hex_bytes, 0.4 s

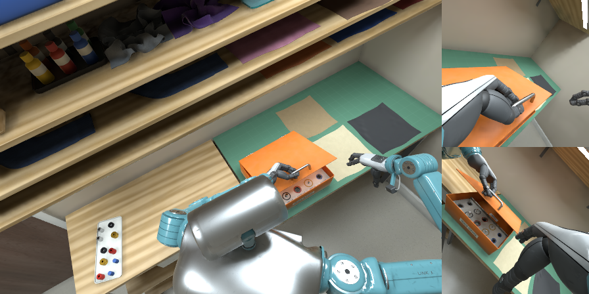R 396 915 427, 0 100 0, -55 0 83, 96, tips 15 -12 123, 21 106 124, 4 106 125. L 158 946 456, 92 39 -9, 4 -32 -95, 0, tips 20 -44 121, 20 -54 124, 5 -41 119. Base. Camera 1178, -13 83 55, 99 16 0

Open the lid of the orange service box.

8008008008008008000008008008008008008008008008009087D273E77588D72BFFF800800800800800800800800800800800800
